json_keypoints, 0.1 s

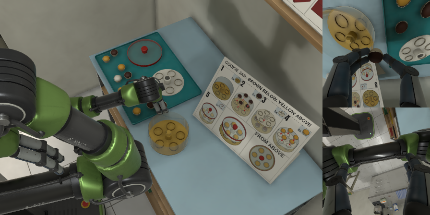R 276 -197 1496, 0 0 -100, 100 0 0, 126, tips 0 -75 146, 12 74 147, -12 74 147. L 606 255 938, 28 2 -96, -1 100 1, 29, tips 0 23 145, 12 -22 146, -12 -23 147. Base. Camera 501 -460 2037, 8 54 -84, 99 -17 -2
{"right": {"points": [276.3, -197.1, 1616.2, 202.8, -197.2, 1496.4, 348.9, -197.3, 1495.9], "thumb": [0.0, -74.8, 145.6], "index": [11.5, 73.6, 146.7], "middle": [-11.5, 73.6, 146.7]}, "left": {"points": [573.0, 253.3, 1053.5, 605.8, 279.5, 938.5, 606.4, 230.7, 937.9], "thumb": [0.0, 23.3, 145.1], "index": [11.5, -22.3, 146.0], "middle": [-11.5, -23.1, 146.7]}, "base": [0.0, 0.0, 0.000]}

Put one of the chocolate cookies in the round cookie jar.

{"right": {"points": [276.2, -196.9, 1616.1, 202.8, -197.1, 1496.4, 348.9, -197.2, 1495.9]}, "left": {"points": [608.7, 199.9, 1053.4, 643.4, 215.1, 938.4, 641.5, 181.2, 938.3], "thumb": [0.0, 19.0, 143.8], "index": [11.5, -18.5, 145.1], "middle": [-11.5, -17.5, 145.4]}}
